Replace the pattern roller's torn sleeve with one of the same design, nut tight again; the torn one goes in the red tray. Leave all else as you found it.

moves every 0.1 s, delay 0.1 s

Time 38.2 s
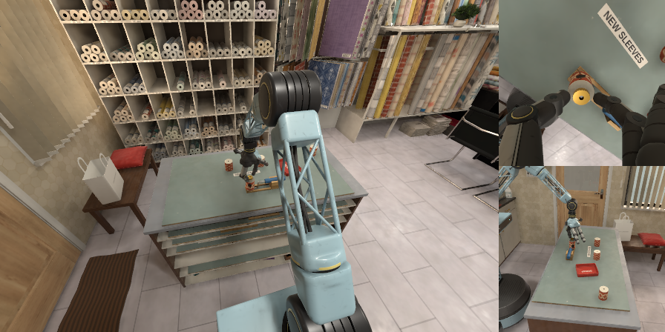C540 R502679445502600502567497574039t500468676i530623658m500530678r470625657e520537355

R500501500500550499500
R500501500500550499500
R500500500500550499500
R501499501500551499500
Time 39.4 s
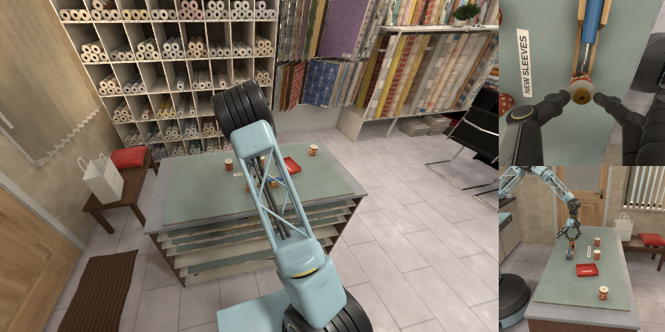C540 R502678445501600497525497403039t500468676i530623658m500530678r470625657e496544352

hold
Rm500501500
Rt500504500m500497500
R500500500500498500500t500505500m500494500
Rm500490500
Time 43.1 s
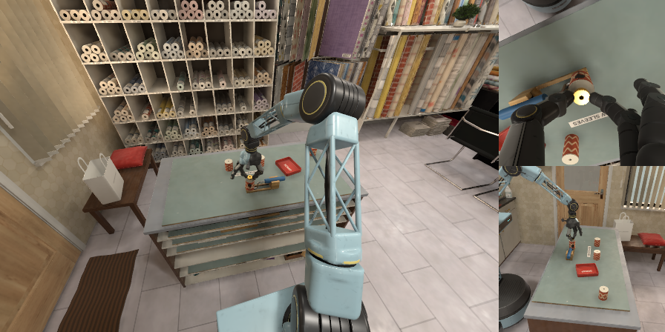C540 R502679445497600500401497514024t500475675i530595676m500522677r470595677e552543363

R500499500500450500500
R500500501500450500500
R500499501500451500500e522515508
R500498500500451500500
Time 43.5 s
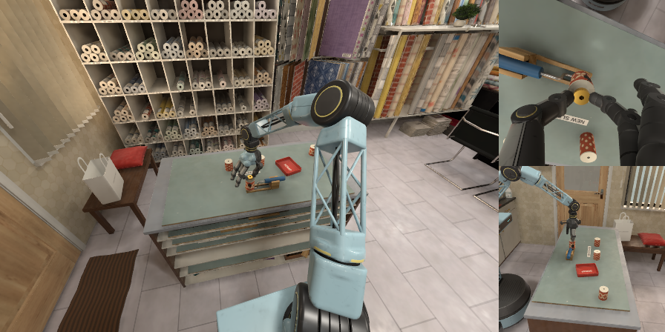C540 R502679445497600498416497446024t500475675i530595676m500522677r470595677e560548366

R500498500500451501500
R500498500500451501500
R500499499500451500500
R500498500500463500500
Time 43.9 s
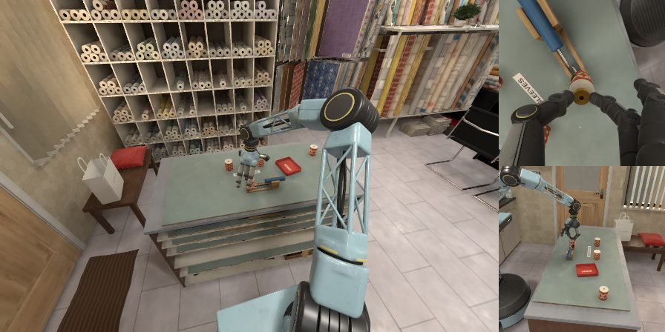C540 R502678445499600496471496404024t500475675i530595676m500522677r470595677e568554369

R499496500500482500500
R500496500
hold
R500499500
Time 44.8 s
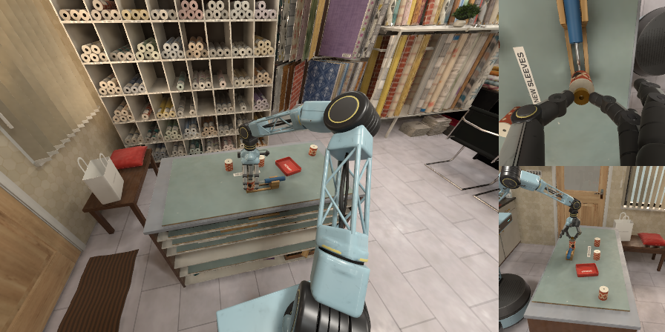C540 R502677445500600496504496400024t500475675i530595676m500522677r470595677e571556370

R483483481
R473490472500498500500e492487493
R468503468500497500500
R470517469500497500500
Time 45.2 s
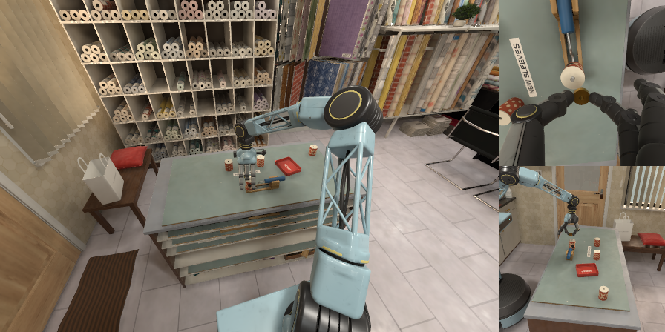C540 R495672438500600497506497400024t500475675i530595676m500522677r470595677e569552367

R478533476499497500500
R485542484
R492547492500498500500
R496545495500498500500
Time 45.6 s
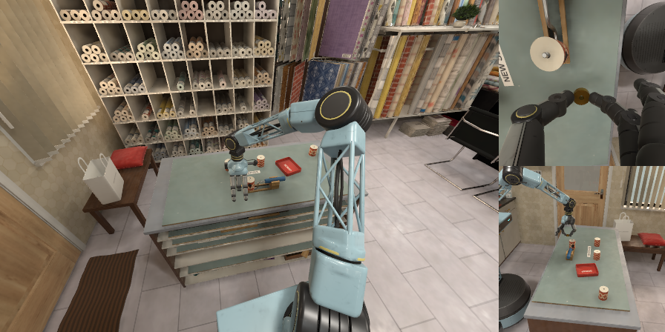C540 R486683428501600496510496401024t500475675i530595676m500522677r470595677e563554370

R497536497500498501500
R500526499e500516510
R500518500e501512507
R500513500500499500500t500508498m500489497
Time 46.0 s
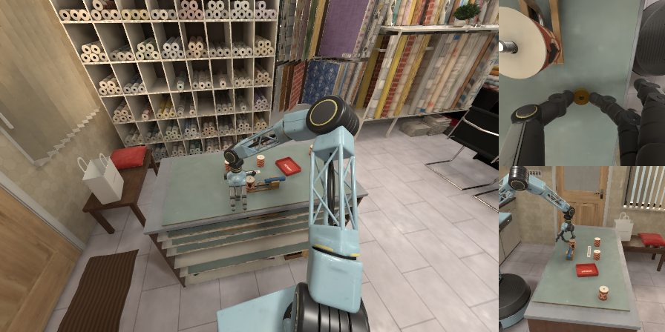C540 R484699427500600496512496401024t500475675i530595676m500522677r470595677e561561376

R500507500500498500500t500503499m500496499
R500502500500497500500t500499500m500500499
Rm500500499
Rt500498500m500500499
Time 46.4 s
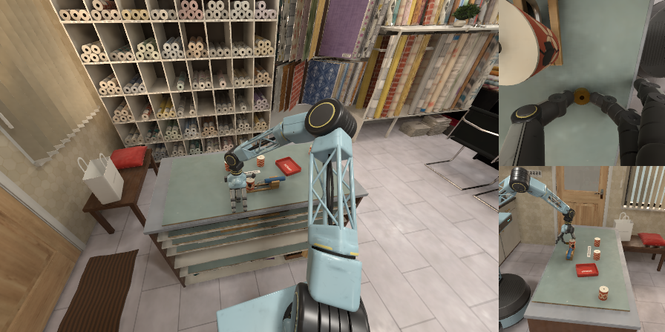C540 R485702427500600496514496401026t500475675i530595676m500524678r470595677e561564377

hold
Rt500495501m500502500
R500500500500500500500t500490501i500510495m500507500r500510495
Rt500487501i500517491m500510500r500517491
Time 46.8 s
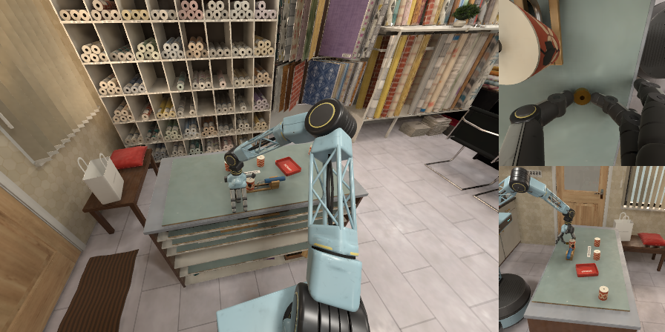C540 R484702427500600496515496401028t500474675i530595676m500525678r470595677e561564377

Rt500486501i500517490m500507501r500523486
Rt500488501i500516489r500519487
R500499500t500490500i500513490m500501500r500510492
R500489500t500488500i500510492m500504500r500506495
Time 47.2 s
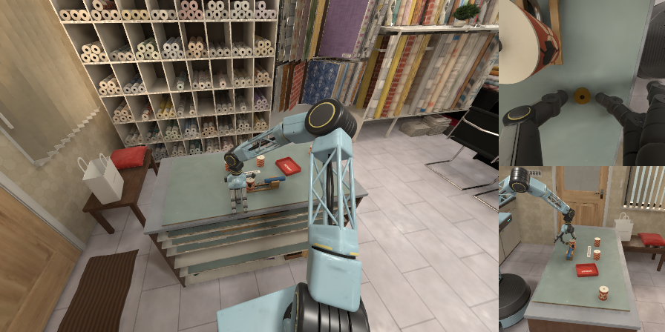C540 R484702427500600496515496401048t500463675i530613666m500534678r470617663e561564377

R501475501t500490500i500506495m500507500r500505496
R504459503t500495500m500510500r500505496
R507451507t500499500i500502498r500504496
R517454518t500501500r500502498
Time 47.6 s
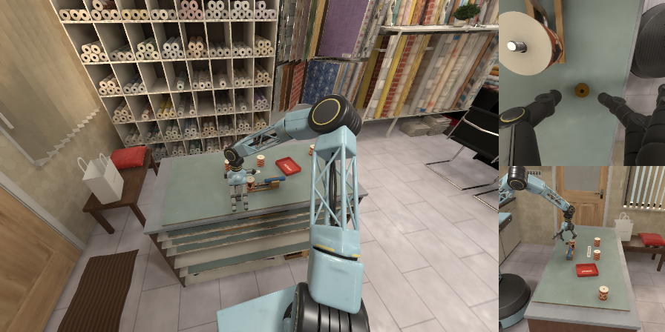C540 R485693427500600497515497401065t500452676i530623658m500540678r470622659e562559374

R526464527e518494491
R534482535e520506499
R535497537t500502500m500498500e518515506
R526513528t500505500m500495500
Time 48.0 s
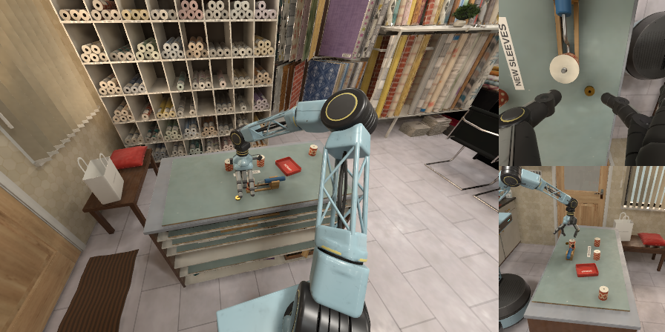C540 R494678437500600496515496401069t500452676i530624657m500544678r470624657e569555369

R515522515t500508500m500491500
R505524505t500511500m500489500
R501520501t500511500m500495500
R500513500t500505500m500495500
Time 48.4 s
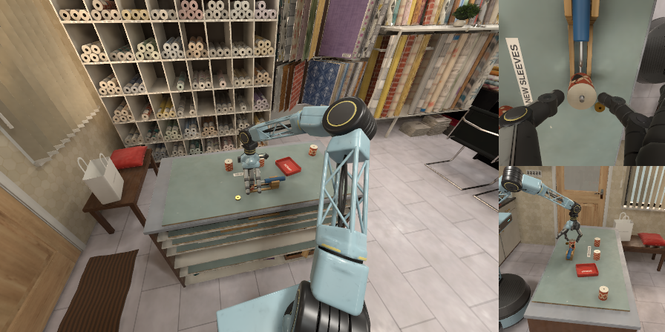C540 R502685445500600496515496401054t500459676i530624657m500537678r470624657e572562373

Rt500501500m500501500
Rt500503499i500498502m500491498r500498501
R500500499t500509498i500494505m500483496r500493506
Rt500513497i500493506m500477494r500493506
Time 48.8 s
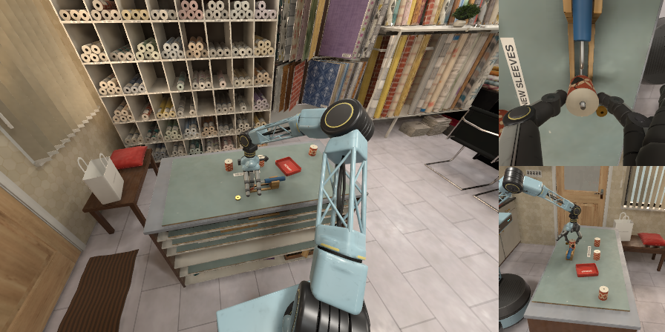C540 R502688445500600496515496401048t500463676i530624657m500535678r470624658e571563374

Ri500492506m500479494r500492506
R500498500t500515497i500492506m500479494r500492506
R500488500500501500500t500515496i500492506r500492506
R500477500i500492505r500492505
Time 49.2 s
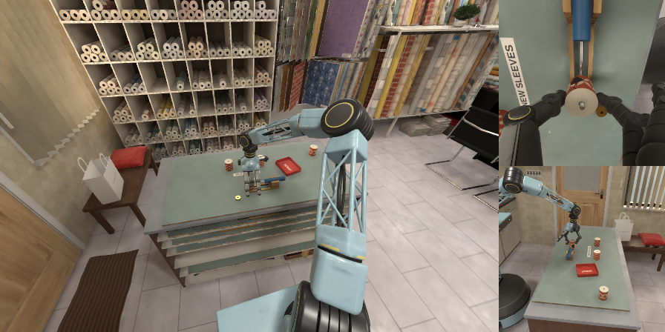C540 R502688445500600496515496401045t500464676i530615664m500532678r470614665e572563374

R500467500500502500500i500492505r500492505
R500464500500502500500i500492505r500492505
R500462500500503500500i500492505r500492505
R502463502500503500500i500492504r500493504e502486489
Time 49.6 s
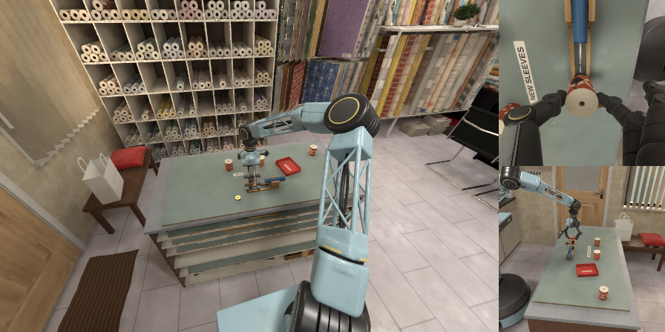C540 R502676445500600496513496401045t500464676i530606671m500532678r470605671e572557370

R513469511500503500500i500493503e506493493
R526477522500504500500e510501497
R537486531500505500500i500496502r500498501
R541492535500505500500
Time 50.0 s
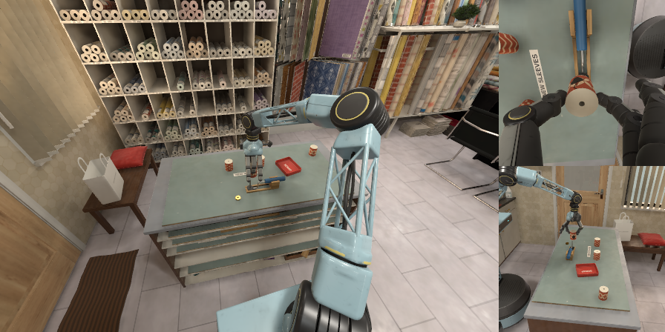C540 R507664449500600497508497400045t500464676i530597675m500532678r470599675e574553366

R543497537500505500500
R543499537500506500500
R544500537500506499500
R543500537501506499500
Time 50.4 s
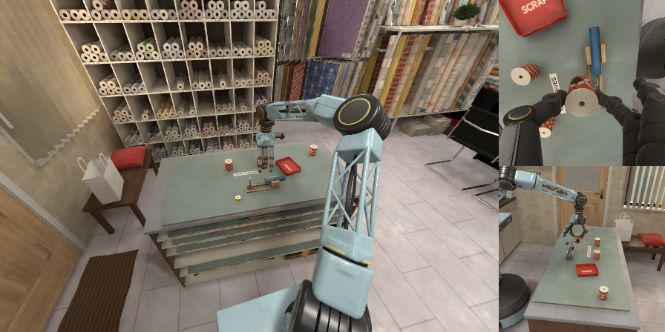C540 R524661464499600496500496400045t500464676i530594676m500532678r470597676e578559369

R543500537501506499500e507523513
R543501536501506500500
R543504537501505500500
R542508537501505499500
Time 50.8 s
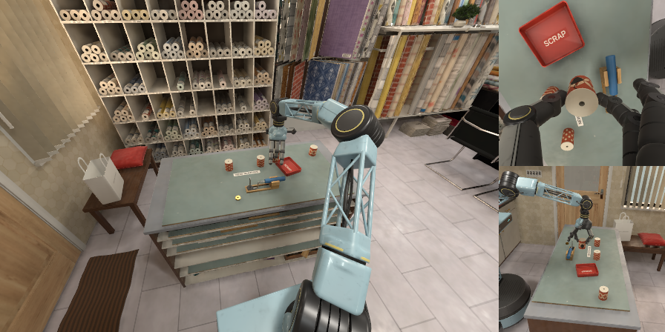C540 R542662479499600496492496400045t500464676i530594677m500532678r470597676e581569375

R540516535500505499500
R537525531500505499500
R528535525501504499500
R519539517502503499500
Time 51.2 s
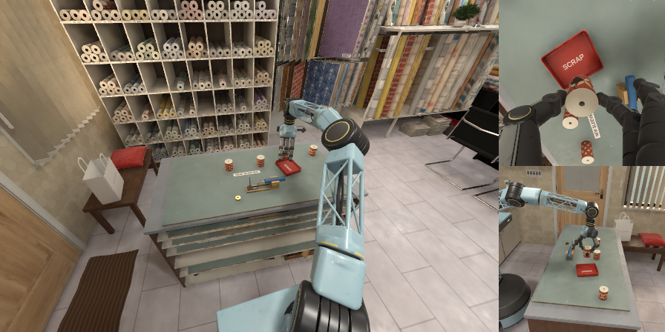C540 R559668493499600495485495401045t500464676i530594677m500532678r470597676e579584383

R509535509501502500500
R504526504501502500500
R501513501
R500504500
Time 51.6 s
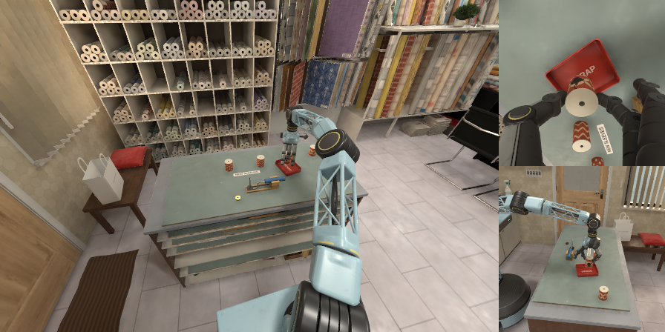C540 R564682497499600496481496402045t500464676i530594677m500532678r470597676e578595386

hold
hold
R499507500
R500515500
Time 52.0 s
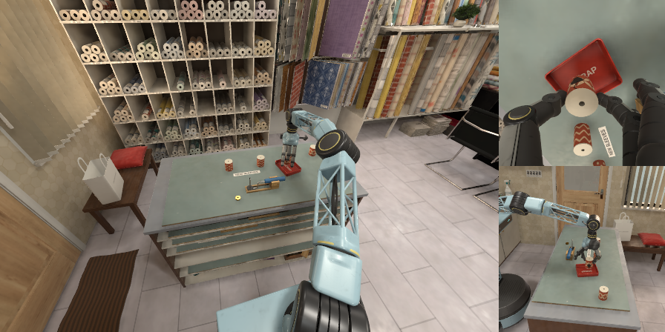C540 R565683498499600497481497402045t500464676i530594677m500532678r470597676e578595386

R500519500e503511502
R500517500e503511503
R500512500
R500510500t500511498m500484496
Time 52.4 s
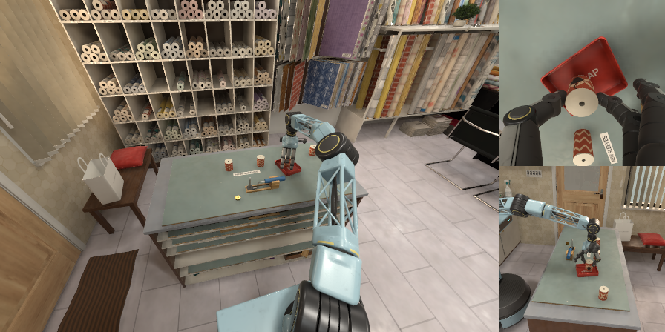C540 R565689498499600497481497402045t500464676i530594677m500532678r470597676e579598387

R500505500500499499500t500504499m500494499
R500502499500498499500t500499500m500500501
R499502500500498500500m500501500
Rt500499500
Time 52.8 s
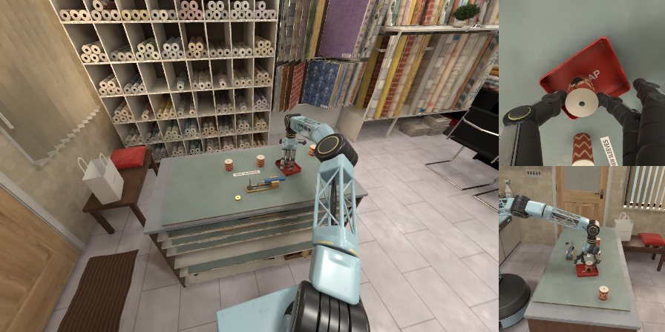C540 R565692498500600497482497402047t500464676i530594677m500533678r470597676e579599388

R500501500t500499500m500500499
Rt500497500m500502500
Rt500492500i500510495m500507500r500509495
Rt500489500i500517491m500511500r500516491
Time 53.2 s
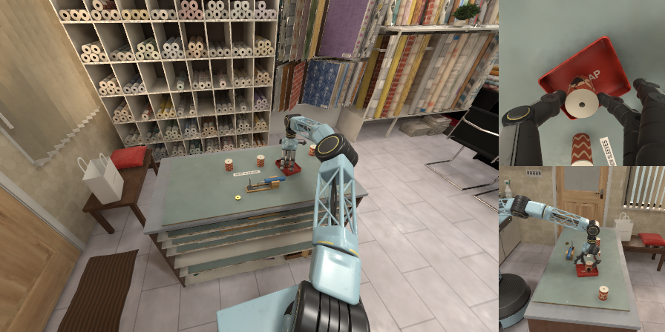C540 R565692498500600497483497402050t500462676i530594677m500535678r470597676e579599388

Rt500493500i500520488m500508500r500516490
Ri500516489r500513491
R500498500i500514489
R500488500500504501500i500510492r500508494
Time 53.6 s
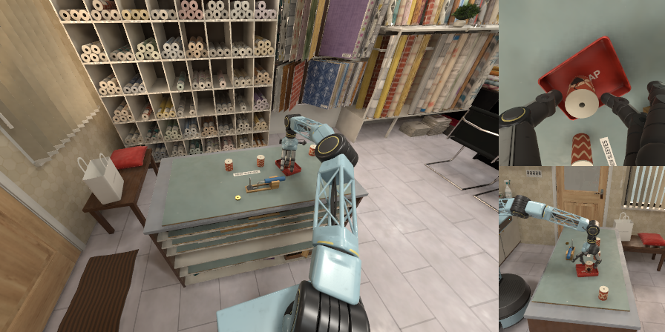C540 R565692498500600497483497402067t500454676i530614665m500544678r470612667e579599388

R502478500500508502500
R512474500501513503500r500505496
R522478501501515503500i500502499r500506495
R529485502501517503500
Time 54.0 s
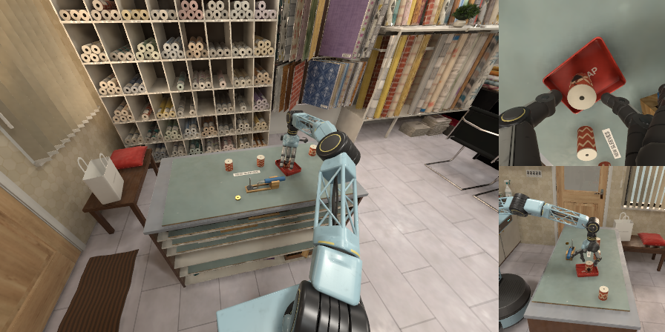C540 R566685498497600498473497404068t500454676i530623658m500544678r470620661e581596386

R531491502501517504500
R531496502502517504500r500502498
R531497502502517503500r500502498
R530499501502517503500
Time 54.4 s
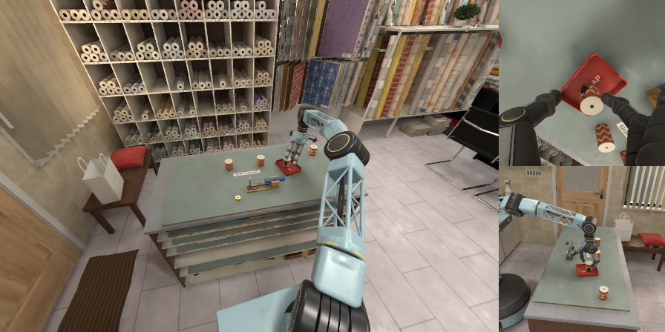C540 R578681499492600501451497413068t500454676i530625657m500544678r470623659e587595384

R528499502502516503500r500503497
R529500501503516503500
R528499501503517503500e520500491
R528499501503517503500
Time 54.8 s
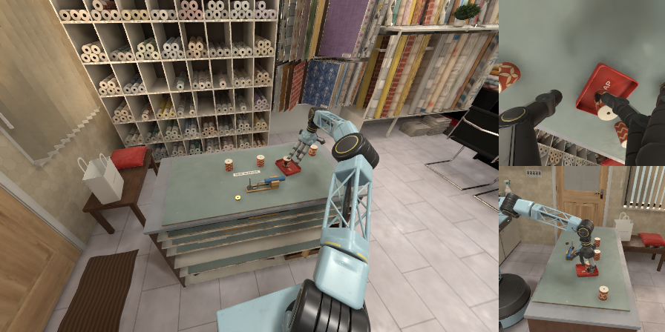C540 R590680500488599506432497427068t500454676i530625657m500544678r470622659e593595381

R528500502503517502500
R527500502503517502500
R527500501503517502500
R530500501504516502500
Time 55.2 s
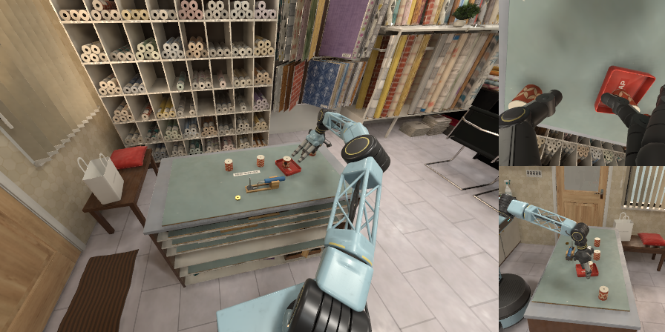C540 R602680500487598513416496446068t500454676i530625657m500544678r470622659e600595377

R530500502504516501500
R531499502504517501500
R531500502504517501500
R534500502504516501500
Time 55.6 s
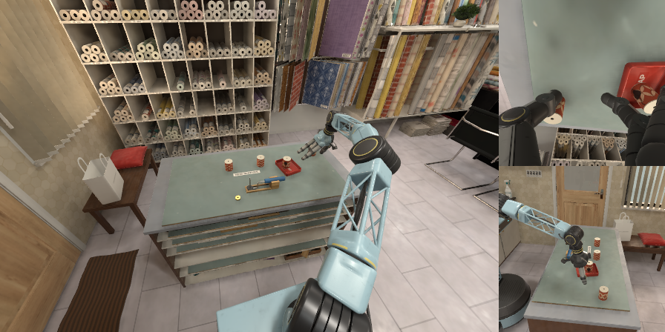C540 R614680501489597521405497468068t500454676i530625657m500544678r470622659e605593374

R536500502504516500500
R531501502503513500500
R523501501502509500500
R513501501
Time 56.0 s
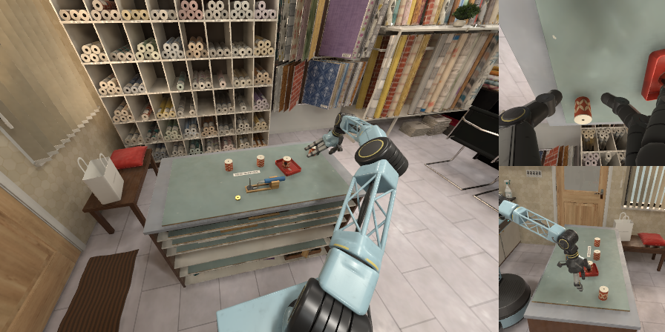C540 R628680502494596528401497489068t500454676i530625657m500544678r470622659e608594372

hold
hold
hold
B501500500
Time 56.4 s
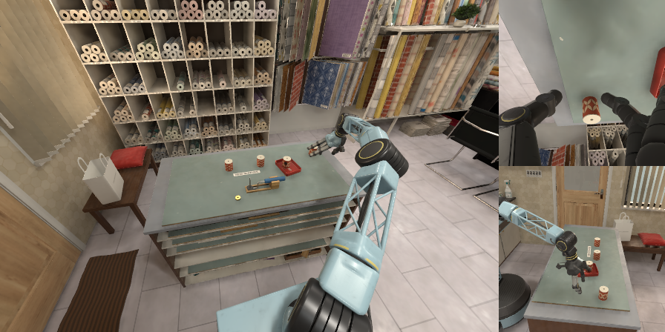C540 R631681502495596529400497492068t500454676i530625657m500544678r470622659e609595371

B509500500
R500500500 B524500500
B540500500
B551500499
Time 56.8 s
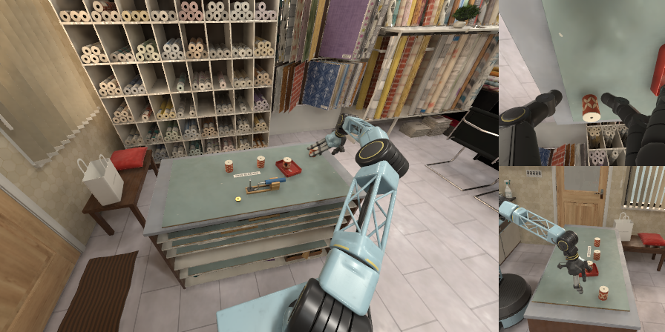C540 R631680503495595529400497492068t500454676i530625657m500544678r470622659e609594372

B555500499
B552500499
B544500500
B530500500
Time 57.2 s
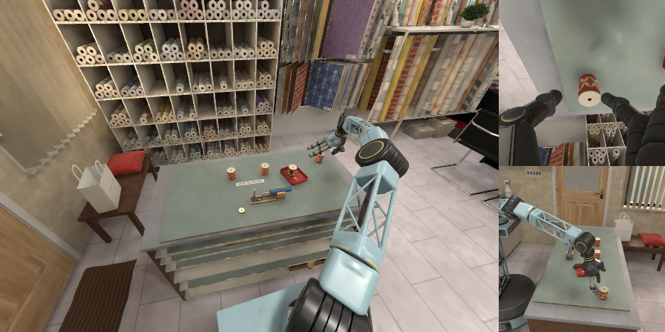C540 R631681502495596529400497492068t500454676i530625657m500544678r470622659e609594371

hold
hold
hold
hold
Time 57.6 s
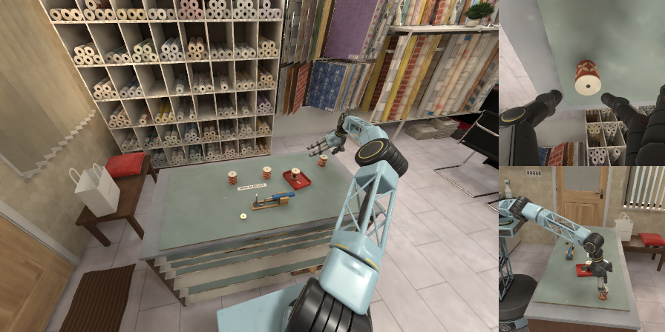C540 R631681503495596529400497492068t500454676i530625657m500544678r470622659e609595372

hold
hold
hold
hold
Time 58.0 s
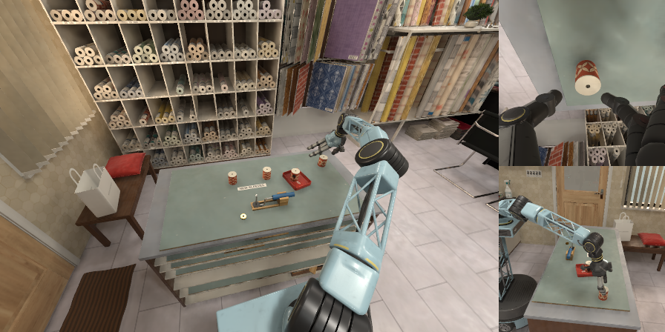C540 R631681503495596529400497492068t500454676i530625657m500544678r470622659e609594372

R494507500
R489514499t500502500m500498500r500503498
R490520500t500505500m500495500
R496521500t500508500m500491500
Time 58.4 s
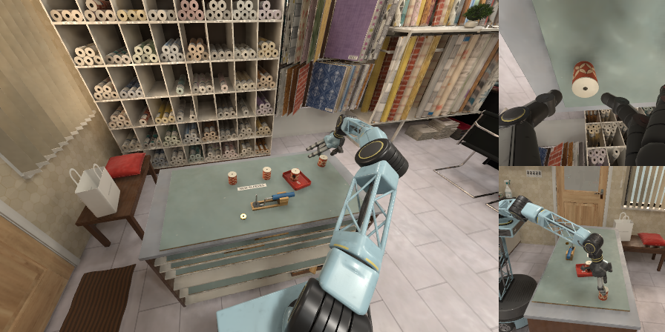C540 R629684502495596529400497492067t500454676i530625657m500544678r470623659e609595372

R500520500t500511500m500489500
R500517499t500502500m500497500
R500509499t500506499i500498502m500491498r500497503
R500503500t500510498i500494505m500485496r500493506
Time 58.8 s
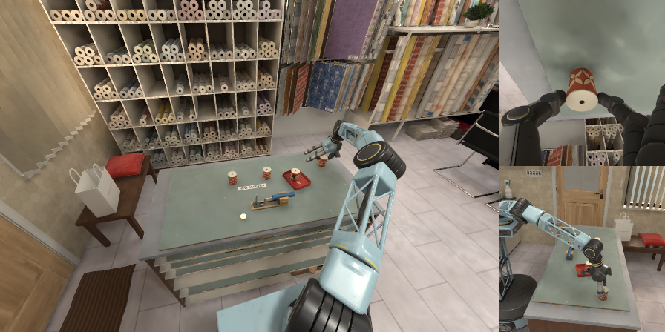C540 R628692502495596529400497492050t500462676i530625657m500535678r470624657e609598372

R500500500t500515497i500492507m500479494r500493506
Ri500492506r500492506
Rt500514497i500492506m500480495r500492506
Ri500492506r500492506
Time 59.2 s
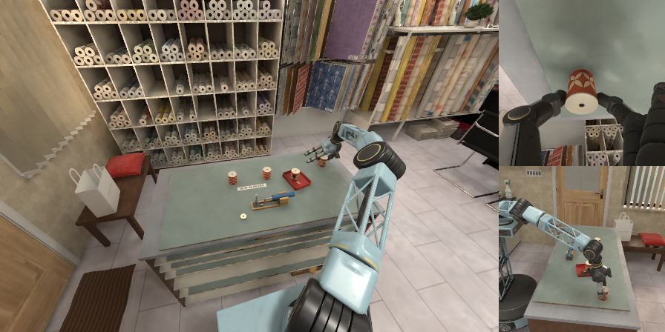C540 R628693502495596529400497492046t500464675i530618663m500533677r470617663e609598372

R500498500i500492505r500492505
R500488500500498500500i500492505m500479494r500492505
R499475499500495500500i500493504r500492505
R495459496500492500500i500493504r500492505
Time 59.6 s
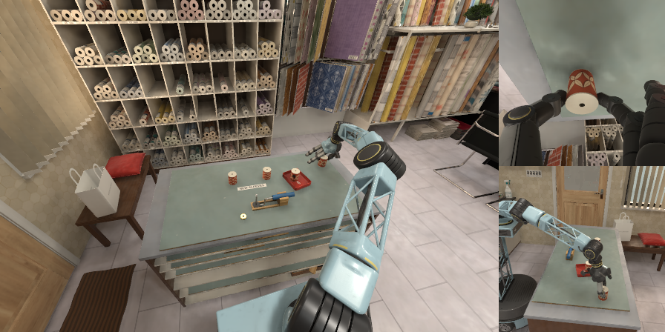C540 R628691502494596529400497491046t500464676i530607670m500533678r470607670e609598372

R489451491500490500500
R479452485500488500500i500495503
R470459478500486500500
R462470473500485501500e509463474
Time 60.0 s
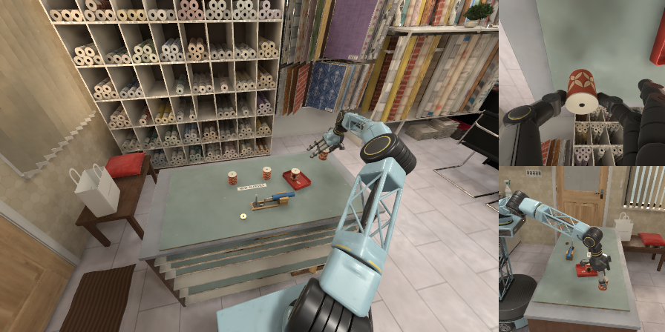C540 R624674499491596528402497478046t500464676i530600674m500533678r470600675e610586368

R458480469500484501500e510467474
R456490466499484501500e508471476
R454495466499483500500e505475479
R453499466499482501500
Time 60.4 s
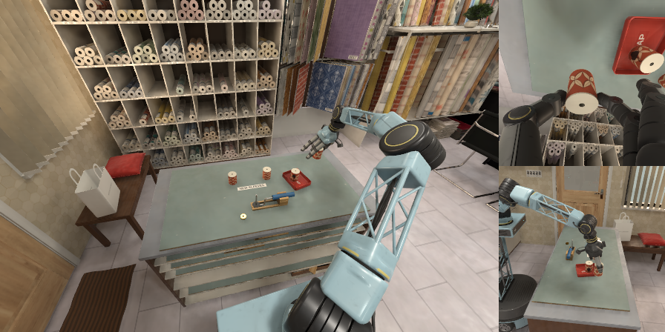C540 R607665487485595526410497457046t500464676i530599675m500533678r470599675e613571357

R454500467499482501500
R455499467499482501500
R455500467499482501500
R456500468500481501500
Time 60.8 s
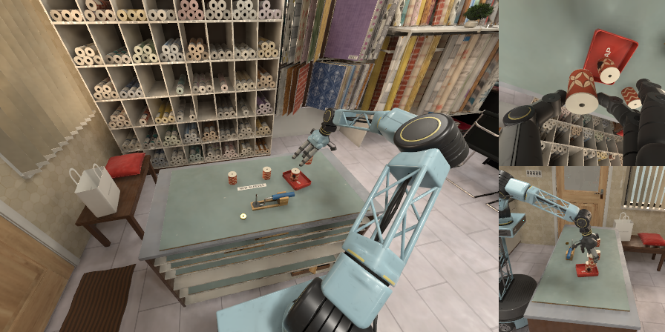C540 R588664473479596521423497436046t500464676i530599675m500533678r470599675e614562349

R457500468500481501500
R457500468499482501500
R455500468499482501500
R455500469499482500500
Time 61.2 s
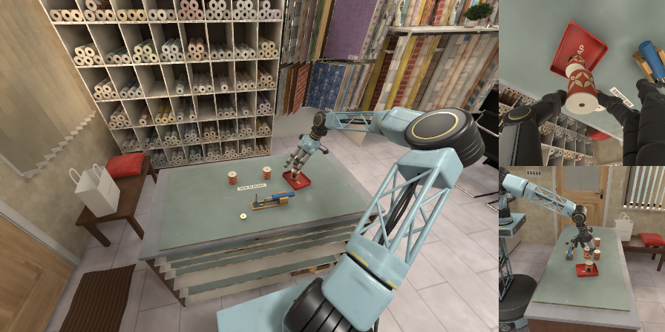C540 R570664460475596515442498419046t500464676i530599675m500533678r470599675e614557345

R456499468499482500500e500496497
R455499468499482501500
R455500467499482501500
R454500467500482501500
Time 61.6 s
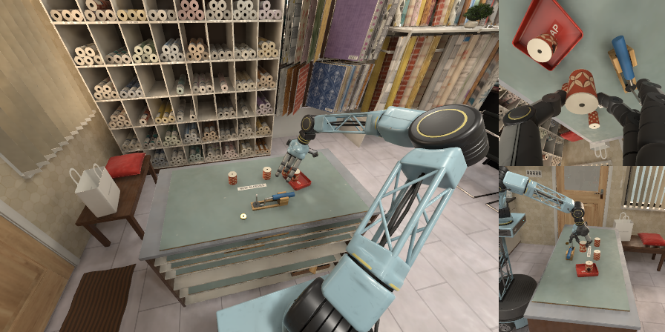C540 R552664447472596508464497407046t500464675i530599675m500533678r470599675e614555343

R453499467500483500500
R454500467499484500500
R454500467499484500500
R454499467499485501500
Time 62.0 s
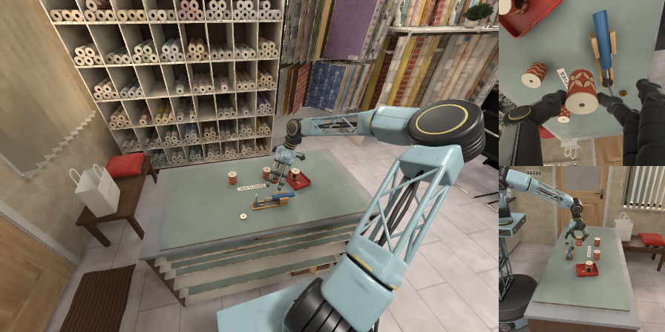C540 R533664433471596501488497401046t500464675i530599675m500533678r470599675e610552343

R455499467500486501500
R457500469500488501500
R460500471499489500500
R468499477499492500500
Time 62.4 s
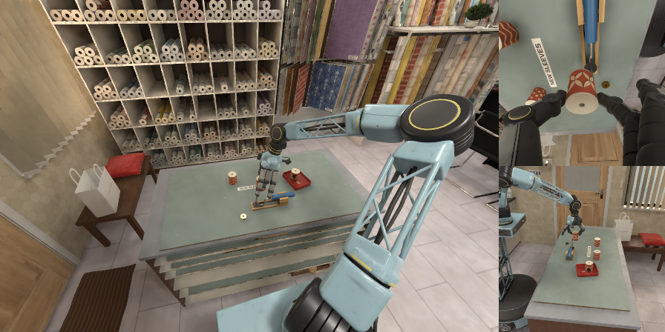C540 R514664420471596495508497400046t500464676i530599675m500533678r470599675e605550346

R477499484500495500500
R489499492500498501500
hold
hold
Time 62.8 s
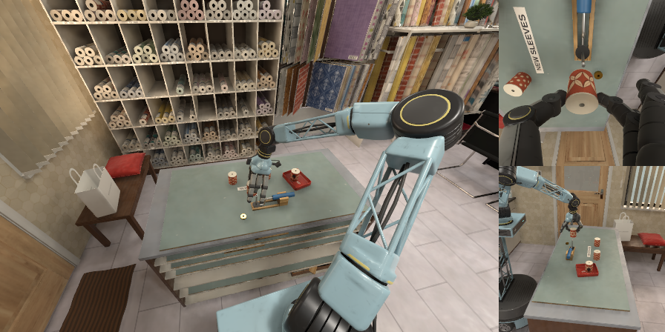C540 R504664413472596493516497401046t500464675i530599675m500533678r470599675e601548348

R500500500
R500500499
hold
R502500500
